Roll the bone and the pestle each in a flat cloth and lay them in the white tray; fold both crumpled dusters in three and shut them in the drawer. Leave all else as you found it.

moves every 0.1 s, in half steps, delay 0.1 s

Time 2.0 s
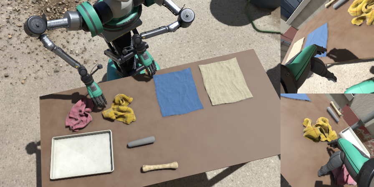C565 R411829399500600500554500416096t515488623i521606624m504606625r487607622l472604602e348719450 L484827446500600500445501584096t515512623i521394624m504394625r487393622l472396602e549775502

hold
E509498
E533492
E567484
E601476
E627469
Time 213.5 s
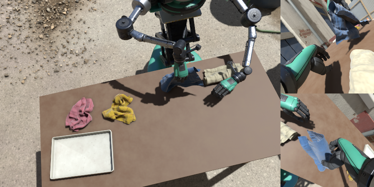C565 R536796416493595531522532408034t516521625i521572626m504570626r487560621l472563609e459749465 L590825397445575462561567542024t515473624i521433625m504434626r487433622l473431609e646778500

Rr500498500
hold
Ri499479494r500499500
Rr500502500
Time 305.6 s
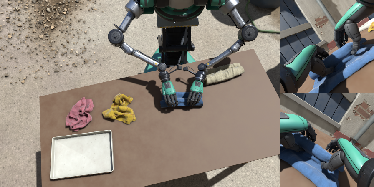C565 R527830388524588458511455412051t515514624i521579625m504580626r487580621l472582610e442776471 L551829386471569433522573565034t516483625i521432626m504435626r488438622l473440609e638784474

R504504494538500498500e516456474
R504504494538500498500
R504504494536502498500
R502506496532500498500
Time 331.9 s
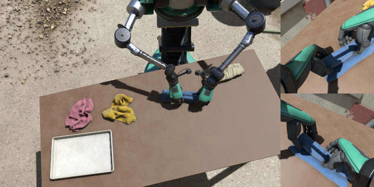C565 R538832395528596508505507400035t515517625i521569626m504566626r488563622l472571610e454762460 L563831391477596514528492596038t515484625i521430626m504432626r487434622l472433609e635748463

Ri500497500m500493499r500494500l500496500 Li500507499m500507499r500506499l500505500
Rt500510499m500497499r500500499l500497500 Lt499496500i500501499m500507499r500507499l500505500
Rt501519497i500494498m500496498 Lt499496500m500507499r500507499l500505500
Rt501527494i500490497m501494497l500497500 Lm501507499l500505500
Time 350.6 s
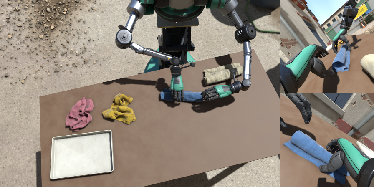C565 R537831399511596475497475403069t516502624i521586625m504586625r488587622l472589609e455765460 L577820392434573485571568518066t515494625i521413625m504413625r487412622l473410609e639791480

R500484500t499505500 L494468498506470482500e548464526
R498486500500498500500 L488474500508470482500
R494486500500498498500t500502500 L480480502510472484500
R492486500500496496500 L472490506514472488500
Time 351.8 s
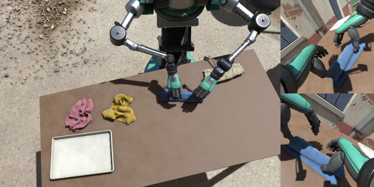C565 R534823399519595477502476403064t515507624i521586625m504586625r488587622l473589609e447762464 L562816395468593482558534575066t515494625i521413625m504413625r487412622l473410609e651770481

R488494500502494496500 L470514502514466498500
R488498500502496496500 L474516502514466498500
R490498500502496496500 L478514502510470500500
R490498500502496496500 L482512500508474502500
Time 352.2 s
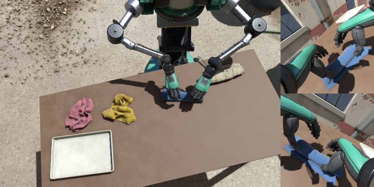C565 R531822399523595479504477403064t515507624i521586625m504586625r488587622l473589609e443760466 L556819396473595485539525589066t515494625i521413625m504413625r487412622l473410609e647774477

R492498500 L486510500506482500500
R496500502500500498500 L490506500506488500500
R498500500
hold
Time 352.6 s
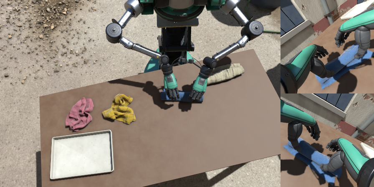C565 R530822400525595480505478403064t515507624i521586625m504586625r488587622l473589609e441760468 L553821396474596486528521594066t515494625i521413625m504413625r487412622l473410609e643777475

hold
hold
R500502500t500506500i500495500m500495500r500495500l500495500 L500502500t500495500i500505500m500505500r500505500l500507501
R500506500502500500500 L500506500502500500500
R500512498506500500500t500505500i500495500m500495500r500495500l500495500 L500512500504500500500i500505500m500505500r500505500
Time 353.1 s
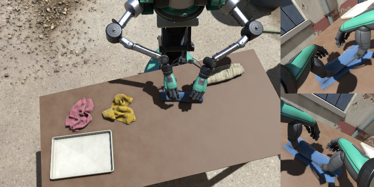C565 R530823399525595480505478403059t515510624i521584625m504583625r488584622l473585609e441760468 L553821395474596486528521594061t515491625i521415625m504415625r487415622l473414609e643778475

R500516498508500498500t500504500i500496500m500496500r500496500l500497500 L500516498508500498500t500499500i500501500m501500500r500503500
R500520498508500498500t500505500m500499500 L498520496510500498500t500494500i500503500m500501500
R500522496508500498500t500501500m500498500 L498522496510500498500t500499500i500502500m500502500
R498522496508500500500t500503500i500498500 L500522498508500500500t500496500i500503500m500502500
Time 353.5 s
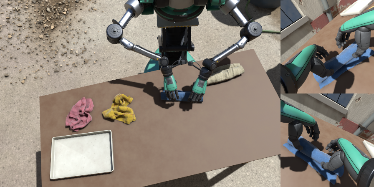C565 R530826399526595485505483402049t515515624i521579625m504579625r488579622l473582609e442761467 L553825395475596492528515595053t515487625i521419625m504418625r487418622l473417610e641778474

R500520498508498500500t499500500i500499500 L500520498506500500500t500501500i500501500
R500518500506500500500 L500518498504500500500i500499500
R500516500504500500500t500499500 L500518498504500498500i500499500
R498516498504500500500 L502516500
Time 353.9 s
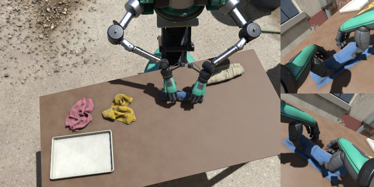C565 R530830399526596490505488401048t515515624i521578626m504578625r488579622l473581609e443762466 L553829395475597496528511595052t515487625i521420625m504419625r487419622l473417610e640779473

R500512498 L500512500504500500500
R500508500 L500508500
R500504500 L500504500t500499500
hold
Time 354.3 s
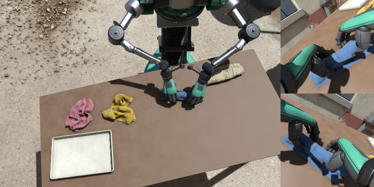C565 R530833399526596491506489401048t515515624i521578626m504578625r488579622l473581609e444763466 L553831395475597498528509595053t515487625i521420625m504419625r487419622l473417610e639780472

R500500500t500501500
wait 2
R500500502t500505500i500495500m500495500r500495500l500495500 L500500502t500495500i500505500m500505500r500505500l500503500
Le502494498
R500500504t500505500i500495500m500495500r500495500l500495500 L500500504t500495500i500505500m500505500r500505500l500503500
Rt500504500i500495500m500495500r500495500l500495500e500494498 L500500502t500496500i500505500m500505500r500505500l500503500
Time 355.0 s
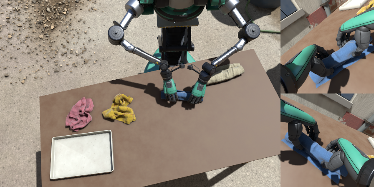C565 R530833399526596491506489401042t515518624i521574626m504574625r488576622l473577609e444763466 L553832395475597498528509595046t515485625i521423625m504423625r487422622l473419610e639780472

R500500502t500504500i500495500m500495500r500494500l500495500 L500500502t500495500i500505500m500505500r500505500l500503500
R502500504t500504500i500494500m500495500r500494500l500495500 L500500502i500505500m500505500r500506500l499503500
Rt500505500i500493500m500495500r500494500l500495500 L502500502t500495500i500506500m500505500r500506500l499503500
R500502504t500506500i500495500m500495500r500494500l500495500 L500500504t500494500i500506500m500505500r500506500l500503500
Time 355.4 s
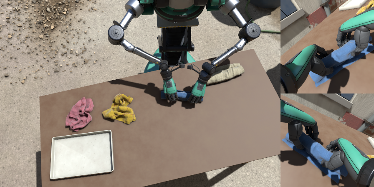C565 R530833399526596491506489401036t515519625i521571626m504569625r488569622l472572609e444763466 L553832396475597498528509595039t515482625i521428626m504429625r487428622l473423610e639779472

Rt500502500i500498499m500494500r500494500l500495500 Lt500498500i500507500m500505500r500506500l500504500
Rm500494499r500494500l500495500 L500502502t500497499i500508499m500506499r500506500l500504500
Ri500498499m500493499r500494500l500495500 Li500503499m500506499r500506500l500504500
Rt500509498i500496499m501497498r500498499 Lm500506499r500506499l500504500
